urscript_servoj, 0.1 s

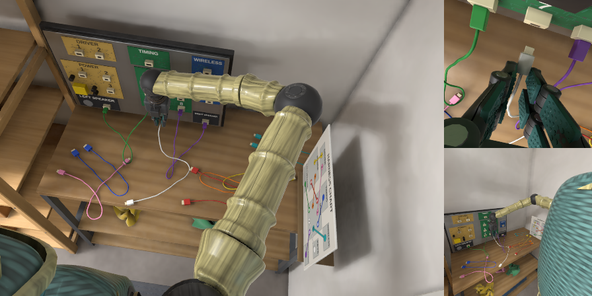R joints 95 42 64 97 -96 -65 76, 794 -220 920, 11 -3 -99, -33 -94 -1, 15. Torso joints 760. Camera 33 -214 1954, 49 -17 -85, -21 -98 8
servoj([1.6586, 0.7398, 1.1233, 1.6942, -1.6714, -1.1422, 1.3228])
rq_move(221)
set_torso([0.760])

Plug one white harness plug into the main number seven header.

servoj([1.6451, 0.7253, 1.1175, 1.6542, -1.6746, -1.1228, 1.3027])
rq_move(255)
